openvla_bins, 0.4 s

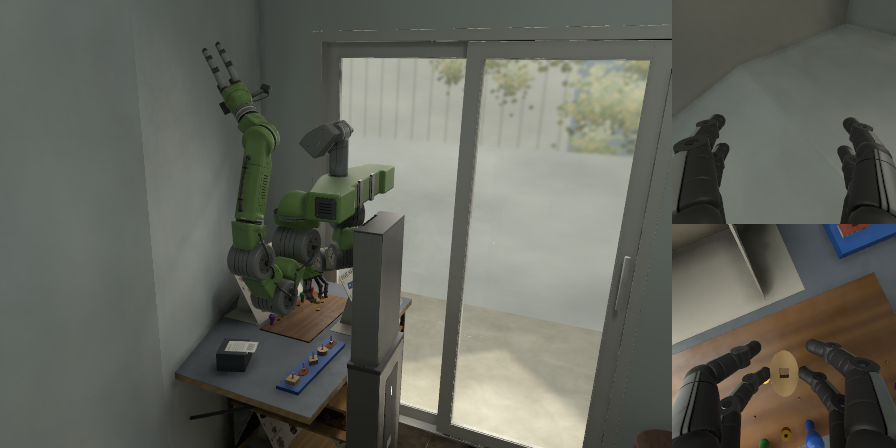R -85 335 2402, 24 97 1, -74 19 -65, 49, tips 18 -33 146, 18 32 147, -18 24 150, -18 -23 150. L -309 -415 1406, -48 -81 33, 4 35 94, 126, tips 18 74 147, 18 -74 147, -18 -74 147, -18 74 147. Base. Camera 1099, 2 -96 -28

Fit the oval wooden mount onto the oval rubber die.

73 137 54 130 56 109 99 128 128 128 128 128 128 128 128 128 128 128 128 128 128 127 128 128 128 255 128 128 128 128 128 128 128 128 128 128 128 128 128 128 128
